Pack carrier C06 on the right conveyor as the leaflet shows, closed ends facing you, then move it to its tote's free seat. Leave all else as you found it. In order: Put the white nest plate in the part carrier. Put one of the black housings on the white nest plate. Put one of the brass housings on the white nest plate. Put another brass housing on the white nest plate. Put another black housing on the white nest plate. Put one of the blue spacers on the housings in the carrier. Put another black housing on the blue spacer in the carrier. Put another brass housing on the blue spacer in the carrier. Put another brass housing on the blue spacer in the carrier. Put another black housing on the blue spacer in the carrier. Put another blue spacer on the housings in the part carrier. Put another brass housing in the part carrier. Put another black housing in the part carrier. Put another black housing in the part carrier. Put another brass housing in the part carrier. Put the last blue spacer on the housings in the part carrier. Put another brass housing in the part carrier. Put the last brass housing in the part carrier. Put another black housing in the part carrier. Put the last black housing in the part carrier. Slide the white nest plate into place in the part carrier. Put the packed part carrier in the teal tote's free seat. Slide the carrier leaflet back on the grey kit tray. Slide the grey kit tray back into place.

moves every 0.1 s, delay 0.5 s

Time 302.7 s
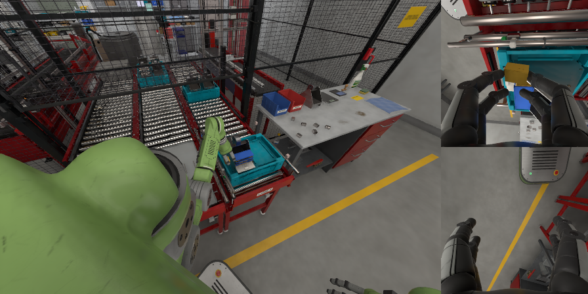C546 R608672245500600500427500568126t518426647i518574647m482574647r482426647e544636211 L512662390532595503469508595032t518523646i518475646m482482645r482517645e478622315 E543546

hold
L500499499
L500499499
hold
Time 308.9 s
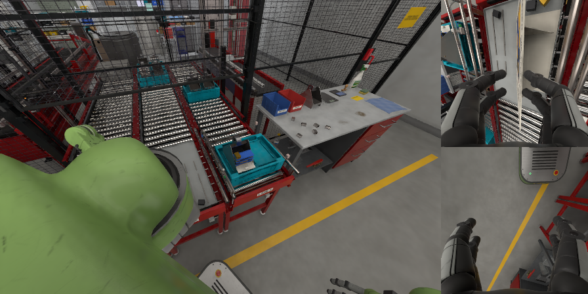C546 R608672245500600500427500568126t518426647i518574647m482574647r482426647e545636211 L391651375546587517418549469029t518523647i518478646m482478647r482522646e423605316 E543546

hold
hold
hold
L502499499
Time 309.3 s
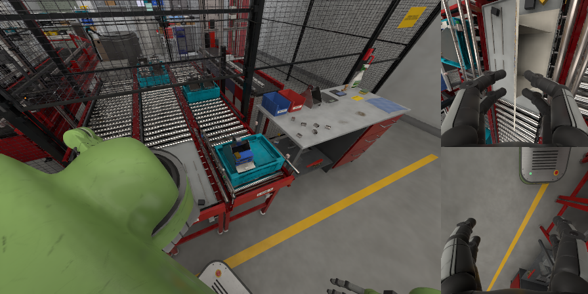C546 R608672245500600500427500568126t518426647i518574647m482574647r482426647e545636211 L390653375546587518419549468029t518523647i518478646m482478647r482522646e422606316 E543546

hold
hold
hold
L505507500500499500500
L509515501
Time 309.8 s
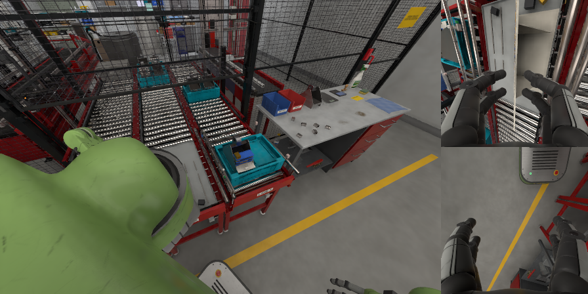C546 R608672245500600500427500568126t518426647i518574647m482574647r482426647e545636211 L390653375546587518419549468029t518523647i518478646m482478647r482522646e422606316 E543546

L511520502
L511519503
L509515502
L505508501
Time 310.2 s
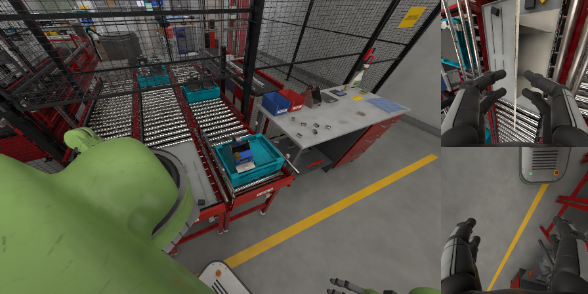C546 R608672245500600500427500568126t518426647i518574647m482574647r482426647e545636211 L390653375546587518419549468029t518523647i518478646m482478647r482522646e422606316 E543546

L503503500
hold
hold
Lt500497500i500502500m500503500r500498500
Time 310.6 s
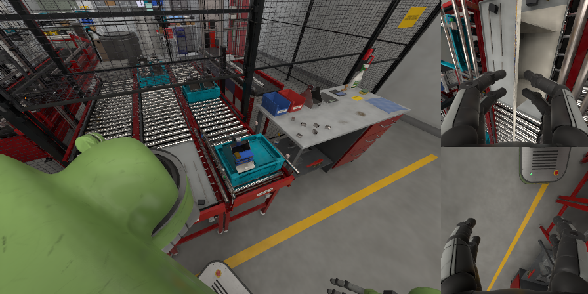C546 R608672245500600500427500568126t518426647i518574647m482574647r482426647e545636211 L394661376546587518419549467029t518523647i518478646m482478647r482522646e425613316 E543546

Lt500495500i500504500m500505500r500496500
Lt500495500
Lt500495500i500504500m500505500r500496500
Lt500495500i500504500m500505500r500496500
Lt500495500i500504500m500505500r500496500
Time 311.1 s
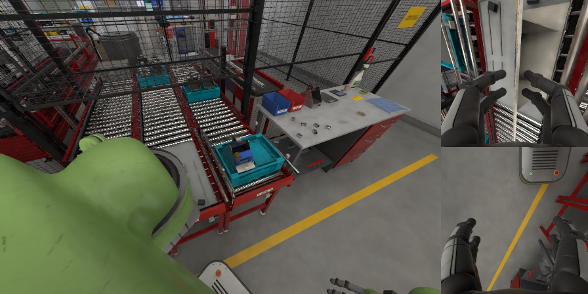C546 R608672245500600500427500568126t518426647i518574647m482574647r482426647e545636211 L396664377546587518419549467029t518523647i518478646m482478647r482522646e426615316 E543546

Lt500495500i500504500m500505500r500496500
Lt500495500i500504500m500505500r500496500
Lt500495500i500504500m500505500r500496500
Lt500500499i500504500m500505500r500496500
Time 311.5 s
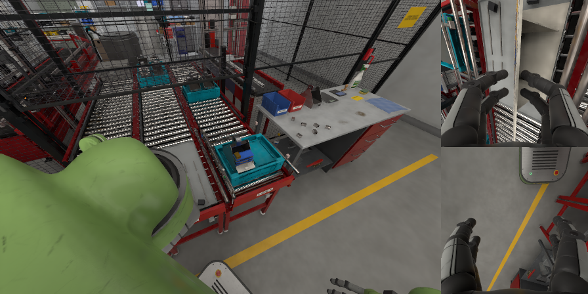C546 R608672245500600500427500568126t518426647i518574647m482574647r482426647e545636211 L396664377546587518419549467020t518517647i518482646m482482647r482518646e426615316 E543546

Li500504500m500505500r500496500
Lt500502500i500504500m500505500r500496500
Li500504500r500496500
Li500505500m500501499r500501500
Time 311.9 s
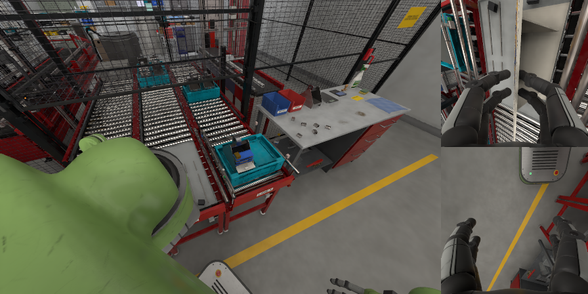C546 R608672245500600500427500568126t518426647i518574647m482574647r482426647e545636211 L396664377545587518419549467010t518512647i518486646m482488647r482514646e426615316 E543546

L500500499t500499500i500501500m500503499r500498500
L499500501t500495498i500505498m500508497r500493497
L498499503t500492497i500509495m500513495r500488495
L497499507t500491496i500512494m500515493r500486493
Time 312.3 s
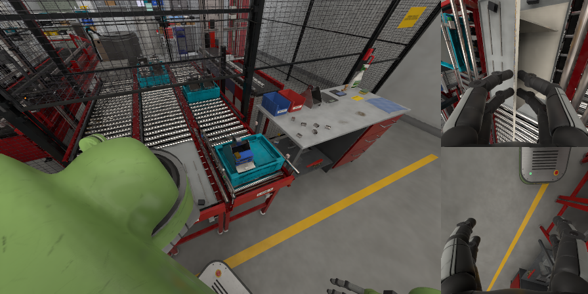C546 R608672245500600500427500568126t518426647i518574647m482574647r482426647e545636211 L396664377546587518419549467005t518512646i518490646m482493647r482510647e426615316 E543546

L496499511i500510495r500486493
L495499513
L495499514
L495499513
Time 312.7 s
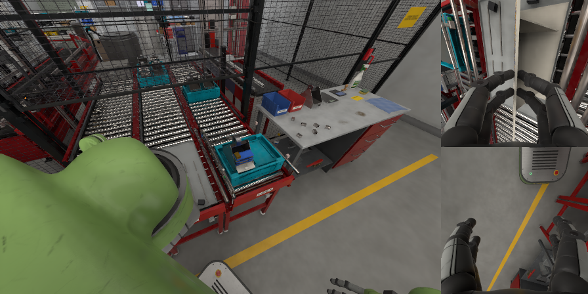C545 R608672245500600500427500568126t518426647i518574647m482574647r482426647e545636211 L395664377546587518419549467002t518511647i518493647m482494647r482510647e426614316 E543546

L495499511t500493497
L496499508
L498499504
hold
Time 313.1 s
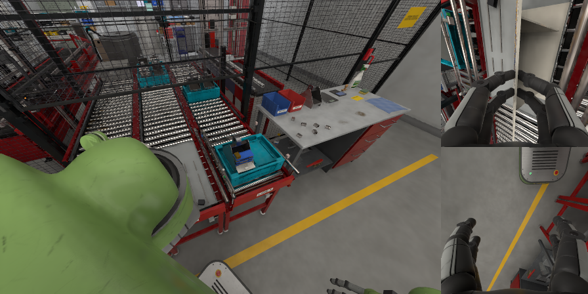C546 R608672245500600500427500568126t518426647i518574647m482574647r482426647e545636211 L393664382546587518419549467000t518509646i518495645m482495647r482509646e423612320 E543546

L500498499
hold
hold
hold
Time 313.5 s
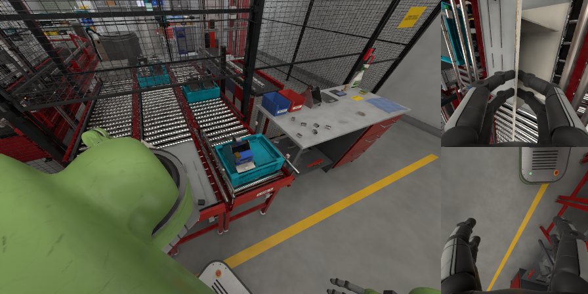C546 R608672245500600500427500568126t518426647i518574647m482574647r482426647e545636211 L391664387546587518419549467000t518509646i518495645m482495647r482509646e420607324 E543546

hold
L500498499
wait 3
Lt500496498i500504498m500508496r500493497
Lt500499500i500501500m500501500r500499500
Lt500501500i500499500m500499500r500501500
Lt500502500i500498500m500498500r500501500
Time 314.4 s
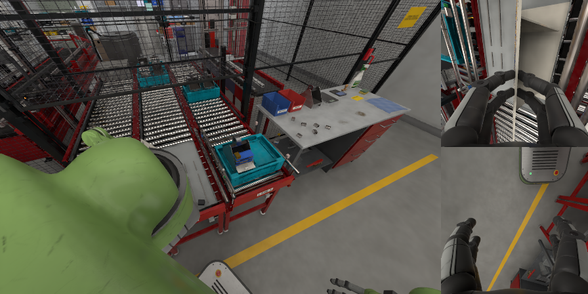C546 R608672245500600500427500568126t518426647i518574647m482574647r482426647e545636211 L391664388546587518419549467000t518509646i518495645m482495647r482509646e420607324 E543546

Lt500502500i500498500m500498500r500502500
Lt500503500i500497500m500497500r500502500
Lt500508500i500490501m500488500r500508500
Lt500511500i500486501m500485500r500510500
Lt500508500r500509500
Li500492500
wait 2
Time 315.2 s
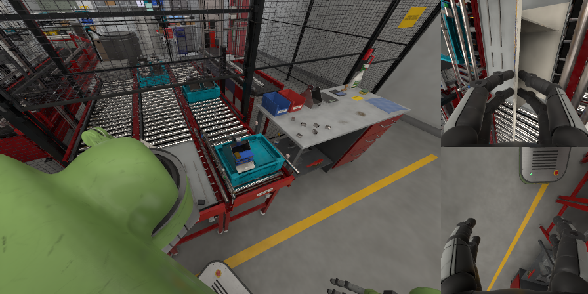C546 R608672245500600500427500568126t518426647i518574647m482574647r482426647e545636211 L391664388546587519419549467006t518513646i518492646m482492647r482512647e420607324 E543546

L497493497
L492483495
L489475494
L490471494
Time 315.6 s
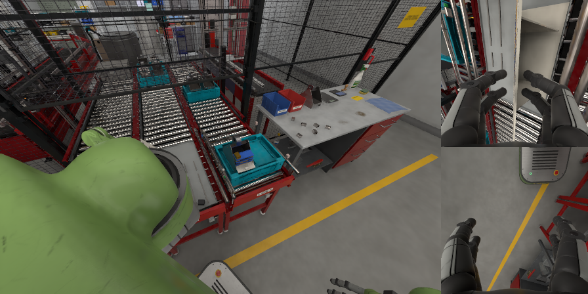C546 R608672245500600500427500568126t518426647i518574647m482574647r482426647e545636211 L391664388546587518419549467028t518522646i518479647m482478647r482522647e420607324 E543546

L497470495499502501500
L509471496496506503500
L523480498493512506500t500501500i500499500m500499499r500501499
L537493498489518509500
